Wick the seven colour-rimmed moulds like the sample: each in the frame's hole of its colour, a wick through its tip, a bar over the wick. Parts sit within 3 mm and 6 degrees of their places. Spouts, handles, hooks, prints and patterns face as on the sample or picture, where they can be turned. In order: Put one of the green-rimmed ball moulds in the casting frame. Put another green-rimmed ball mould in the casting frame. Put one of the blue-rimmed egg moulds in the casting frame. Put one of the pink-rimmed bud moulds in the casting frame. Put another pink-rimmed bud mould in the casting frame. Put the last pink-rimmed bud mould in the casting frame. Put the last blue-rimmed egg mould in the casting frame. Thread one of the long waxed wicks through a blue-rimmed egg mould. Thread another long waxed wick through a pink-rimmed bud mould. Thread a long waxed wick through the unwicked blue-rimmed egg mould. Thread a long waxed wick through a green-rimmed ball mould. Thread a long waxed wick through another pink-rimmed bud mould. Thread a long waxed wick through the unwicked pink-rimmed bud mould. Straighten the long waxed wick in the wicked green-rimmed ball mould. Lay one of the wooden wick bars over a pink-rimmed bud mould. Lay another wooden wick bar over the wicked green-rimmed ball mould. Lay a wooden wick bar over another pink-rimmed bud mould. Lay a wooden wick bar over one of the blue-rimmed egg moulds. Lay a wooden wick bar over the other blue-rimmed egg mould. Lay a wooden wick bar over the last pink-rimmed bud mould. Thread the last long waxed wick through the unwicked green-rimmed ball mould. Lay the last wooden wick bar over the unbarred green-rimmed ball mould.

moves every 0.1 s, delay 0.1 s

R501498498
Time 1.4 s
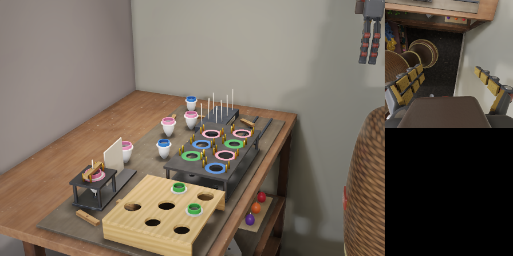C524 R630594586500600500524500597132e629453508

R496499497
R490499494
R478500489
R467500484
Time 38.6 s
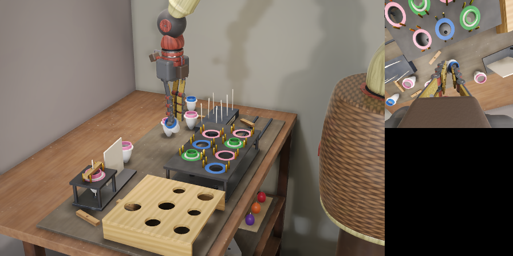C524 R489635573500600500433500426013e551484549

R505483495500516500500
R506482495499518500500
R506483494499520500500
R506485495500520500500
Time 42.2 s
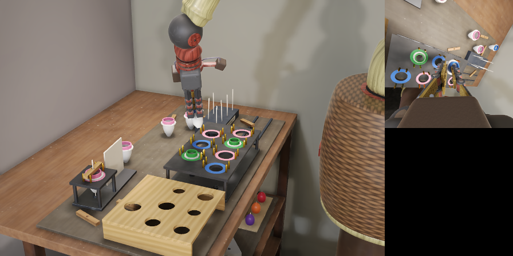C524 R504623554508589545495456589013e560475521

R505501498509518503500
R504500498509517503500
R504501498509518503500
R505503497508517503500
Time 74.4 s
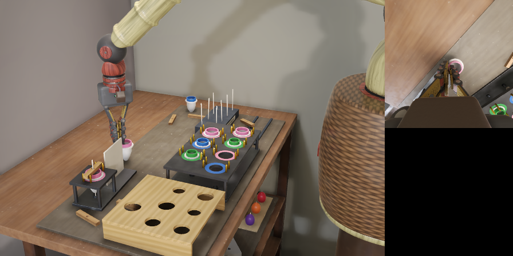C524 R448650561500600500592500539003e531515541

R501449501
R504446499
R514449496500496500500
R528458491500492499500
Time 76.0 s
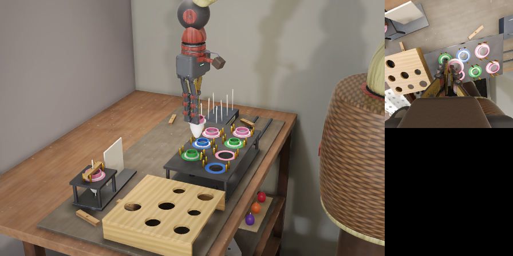C524 R506624542499600500554500584003e567468529

R540510488500488499500
R529515491500492499500
R517517495
R507514498
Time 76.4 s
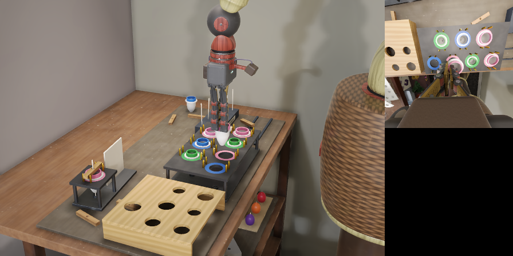C524 R523628537500600500539500592003e572466527

R503509500
hold
hold
hold
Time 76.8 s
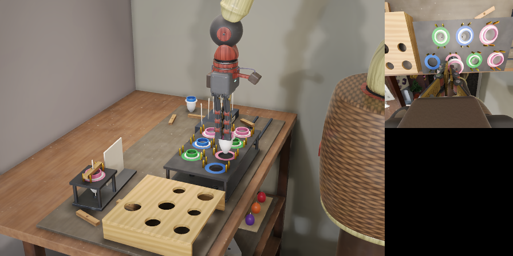C524 R524632536500600500538500593003e570468528

R502498500
hold
hold
hold
R501504501
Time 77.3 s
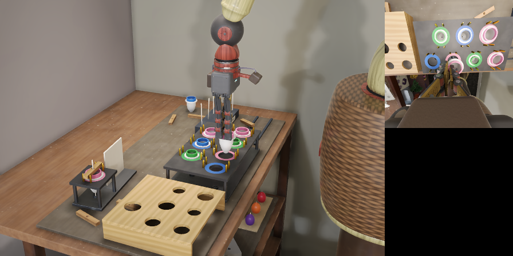C524 R525632536500600500538500593003e570468528

R501510500
R502517500
R501520500
R502521500
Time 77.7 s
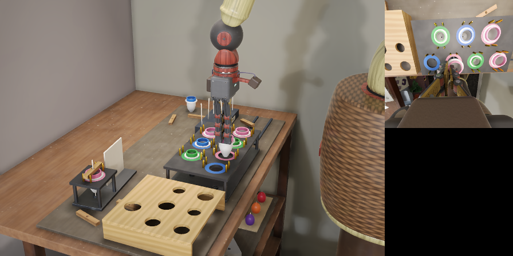C524 R525636536500600500538500593003e567471528

R502519500
R501515501
R502511501
R502505501
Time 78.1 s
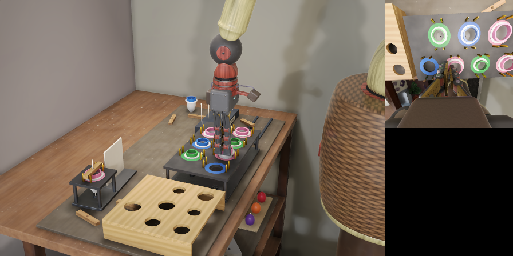C524 R525645536500600500538500593003e562477529

R502501500
hold
hold
R501498501500500500510
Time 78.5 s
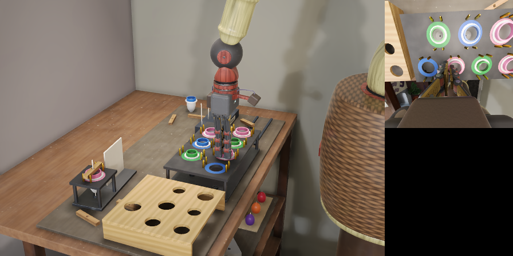C524 R525647536500600500538500593003e561479529

R501498501500500500509
hold
R501499500
hold
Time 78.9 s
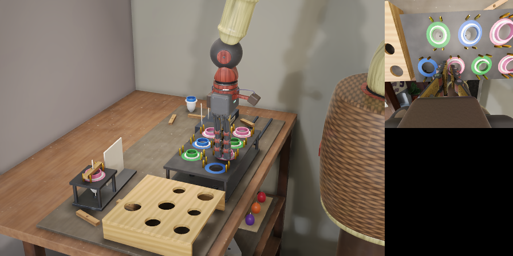C524 R525646536500600500538500593011e561479529

hold
R501497501
R501491501
R501484503
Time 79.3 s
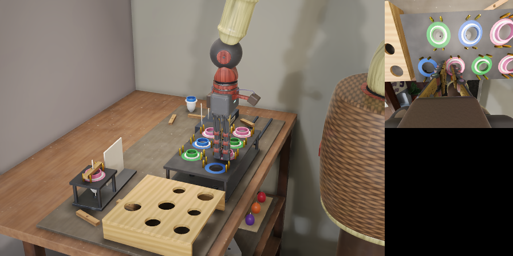C524 R525646536500600500538500593015e561479529

R499477511
R498474522
R494479537
R492488548
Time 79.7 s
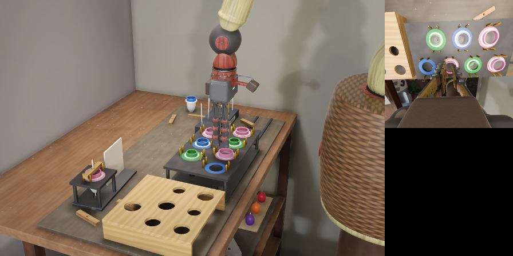C524 R524637542500600500538500593015e566473531

R490494555
R489495556500500500500
R490495555
R491495554
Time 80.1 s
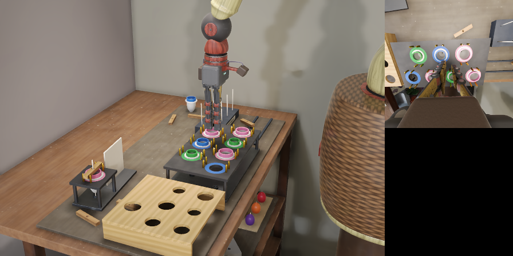C524 R519635564500600499538501593015e567474542

R491495554
R491495555
R490496555
R490496555
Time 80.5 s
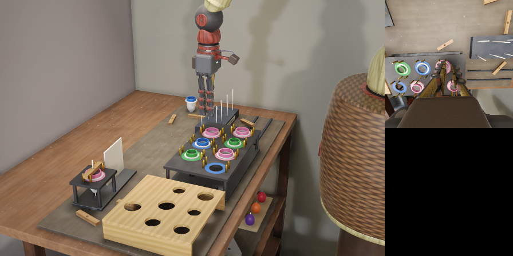C524 R514634586500600499538501592015e566478554

R490496555
R490496554
R490497554
R489498554
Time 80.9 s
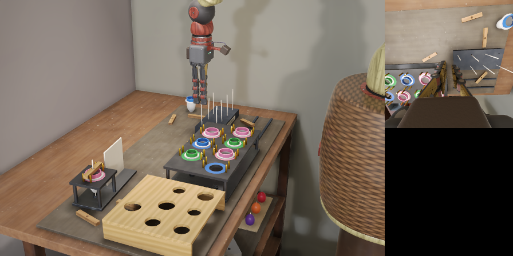C524 R509633608501600499538501592015e565483565

R489500554
R490502553
R490505553
R490507552501500501500
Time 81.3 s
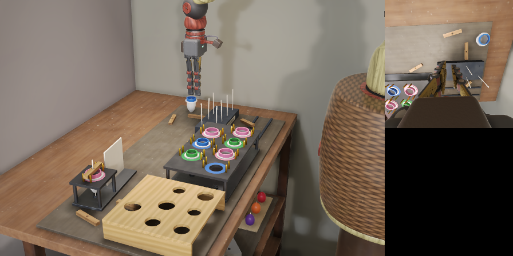C524 R504634631501600499538501592015e563493577

R490509552
R490510550
R492512544
R493513534
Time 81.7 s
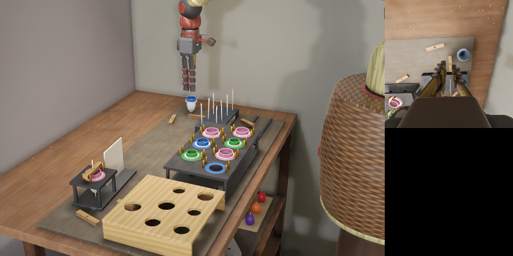C524 R500639652501600499538501592015e561508588

R496512521
R498510509
R500505501
R500501499
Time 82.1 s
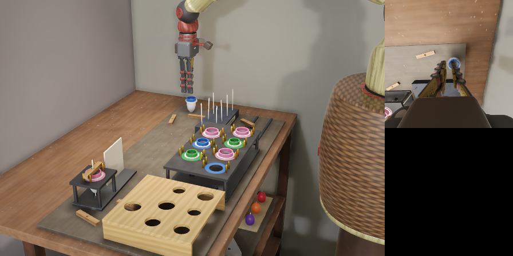C524 R498644661500600499538501592015e560520594

hold
hold
hold
hold
R501497497
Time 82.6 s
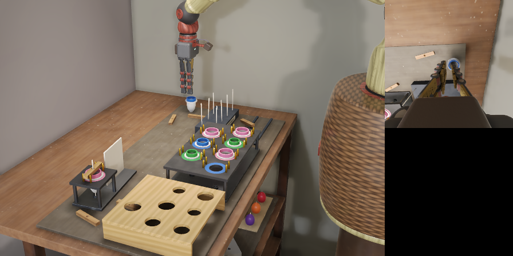C524 R498645661500600500538500592015e560520594

R500497496
hold
hold
hold
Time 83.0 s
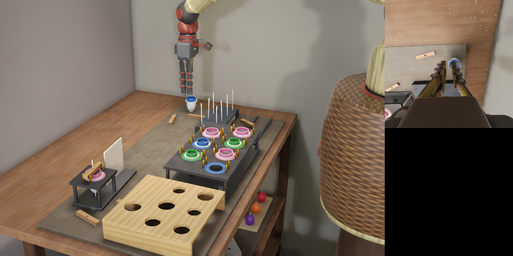C524 R498644660500600500538500592015e560520594

hold
R501498498
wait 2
R502502499
R504507499
R505514500
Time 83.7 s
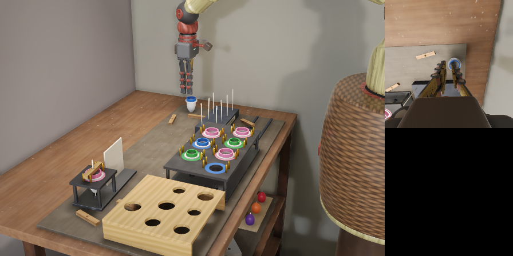C524 R498645660500600500538500592015e560520594

R504517500
R503515499
R502510499
R501503499
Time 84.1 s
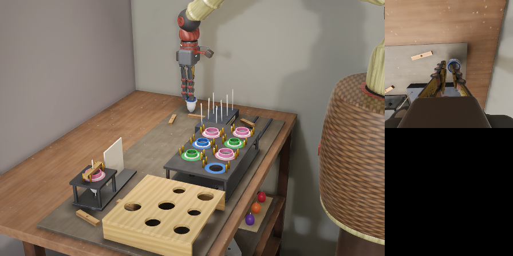C524 R499652661500600499538500592015e560525595

hold
R501498498
hold
R501498498500500500485
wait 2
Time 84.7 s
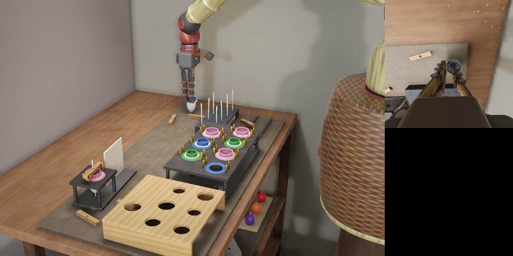C524 R499653661500600500538500592015e560526595

hold
hold
hold
hold
hold
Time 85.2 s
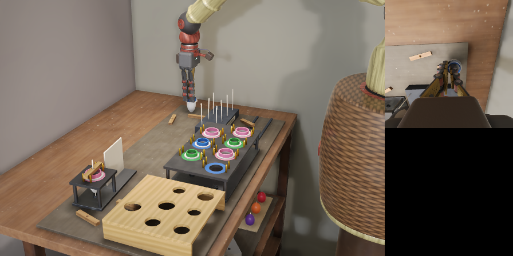C524 R499653661500600500538500592004e560526595

hold
hold
R501497499
R501491498
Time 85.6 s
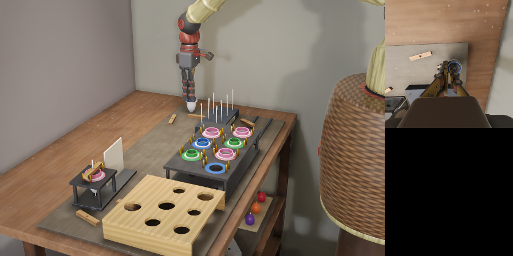C524 R499653661500600500538500592003e560526595

R501483495
R502473487
R503468478
R504463467
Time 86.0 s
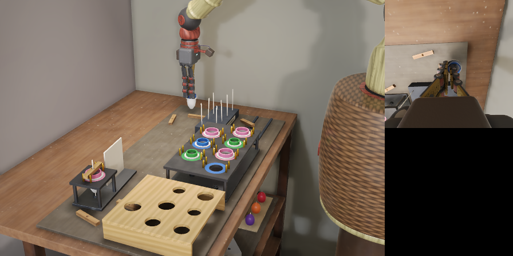C524 R500648659500600500538500592003e560520594

R505463459
R506463455
R506465454
R506468452
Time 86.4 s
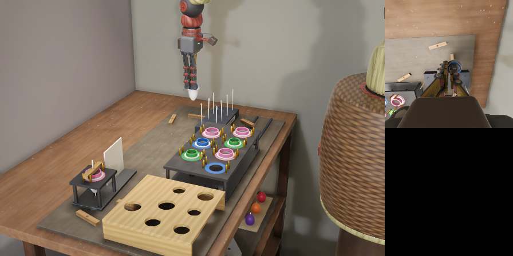C524 R501634644499600501538500592003e563501584

R506473450
R506480447
R507486444
R507493443
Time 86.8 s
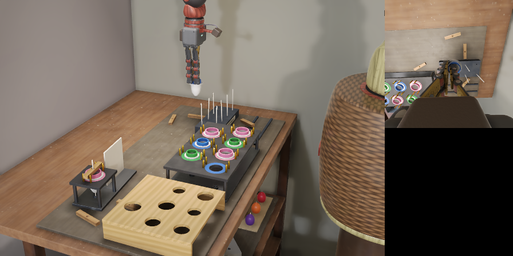C524 R504623625500600501538500593003e566485572

R507497443
R507500442
R507500443
R507501444
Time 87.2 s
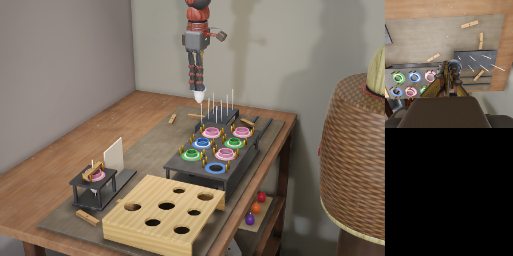C524 R507622602500600500538500593003e568477560

R508501444
R508501444
R508501444
R507501444
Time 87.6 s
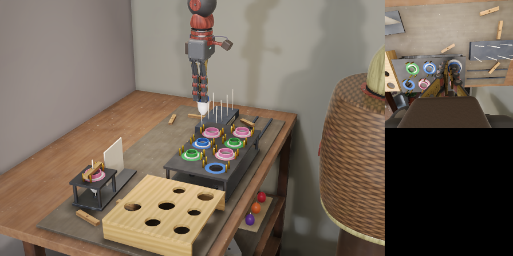C524 R510623579500600500538500593003e569471548

R507501444
R507502444
R507501445
R508501445
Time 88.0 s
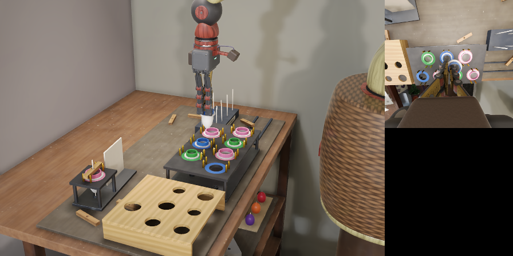C524 R512624556500600501538500593003e570468536

R508501445
R508502445
R507503447
R506509455
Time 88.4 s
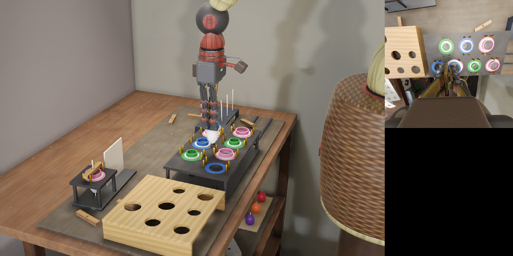C524 R516625533500600501538500593003e571466525

R505514466
R503517481499500500500
R501514493
R501508500
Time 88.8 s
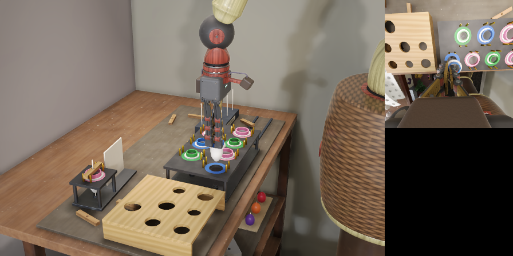C524 R518631518500600500538500593003e568469517

hold
hold
R502498500
hold
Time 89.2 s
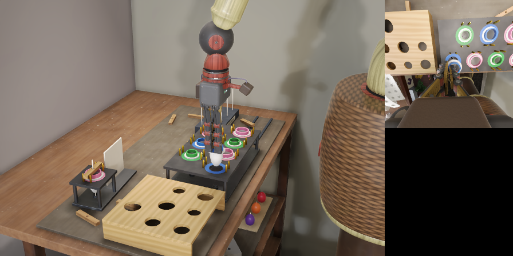C524 R517633518500600500538500592003e566470517

hold
R501499502
R501499503
hold
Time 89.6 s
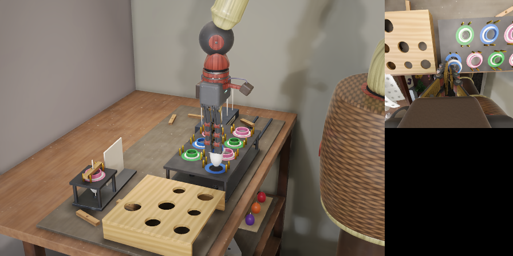C524 R517633518500600500538500593003e566470517

hold
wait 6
R502498501
hold
hold
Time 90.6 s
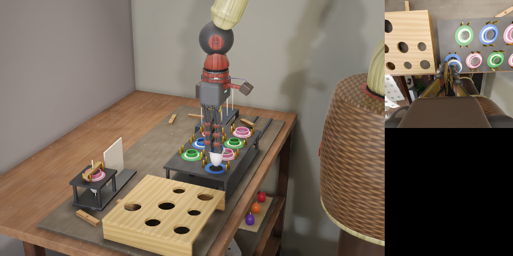C524 R517633519500600500538500593003e566470518

R502499500
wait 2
R501503501
R501509501
R501516500
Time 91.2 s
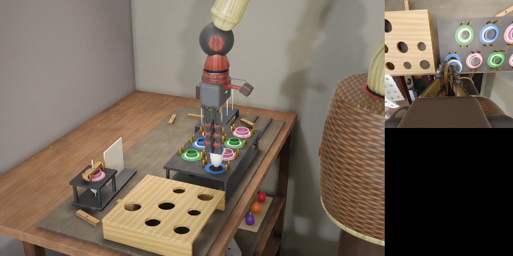C524 R518634518500600500538500593003e566471518

R500518500
R501519500
R502518501
R502515501
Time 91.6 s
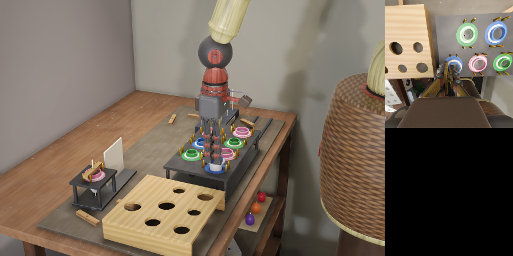C524 R517642518500600500538500593003e561476518

R501510501
R501504500
hold
hold
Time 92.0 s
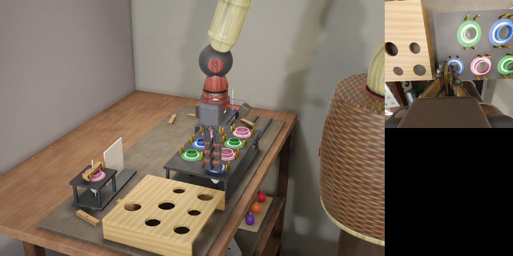C524 R517646518500600500538500593003e558480518

R502499501500500500510
R502499501500500500509
hold
hold
hold
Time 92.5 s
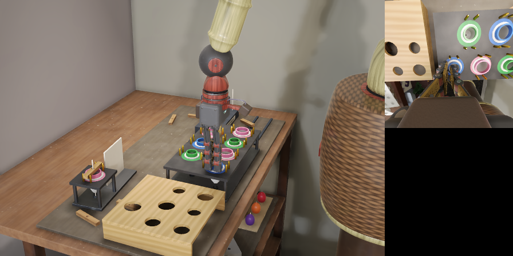C524 R518647518500600500538500593010e558480518

hold
R501497500
R501492500
R501485503
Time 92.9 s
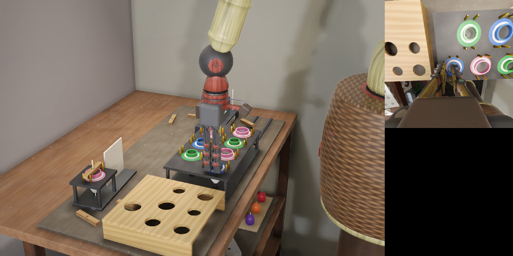C524 R518647518500600500538500593015e558480518

R501477511
R502473521
R502478535
R503487548
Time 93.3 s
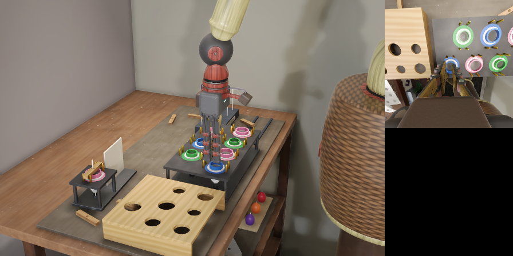C524 R517639522500600500538500593015e563474520

R502493555
R502495556
R503495555
R503495554
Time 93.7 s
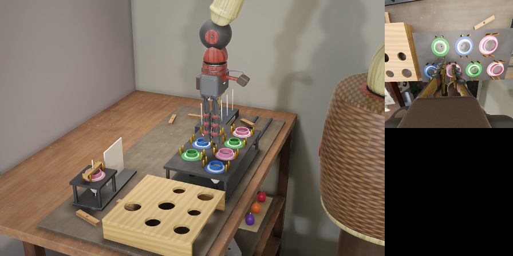C524 R518635543500600499538501593015e566473532

R502495555
R503495555
R503495556
R503495556
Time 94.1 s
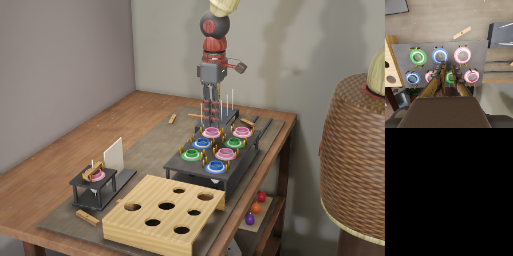C524 R518634565500600499538501593015e567474544

R502495556
R502495555
R502495554
R502496552
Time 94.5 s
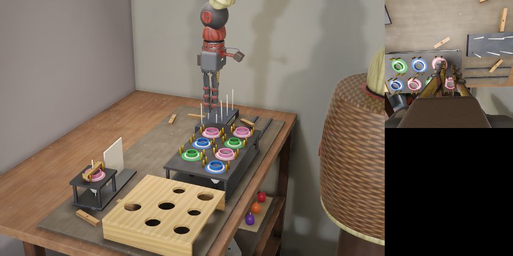C524 R518632588500600499538501593015e569476556

R502498547
R502501539
R502505525
R501507512
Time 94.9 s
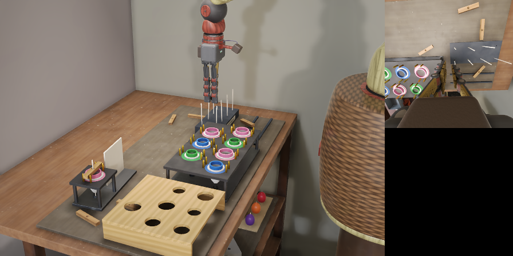C524 R519632608500600499538501593015e570480566

R501505502
hold
hold
R501499499
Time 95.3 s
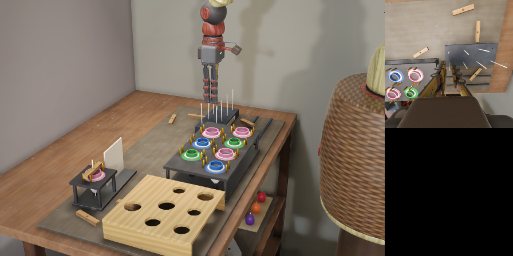C524 R519635611500600500538500593015e570483568

hold
hold
R500498499
hold
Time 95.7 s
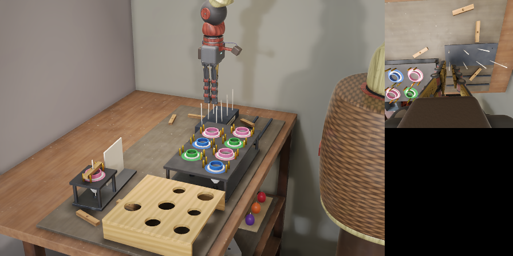C524 R519635611500600500538500593015e570483568

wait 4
R500498498
R500498497
hold
hold
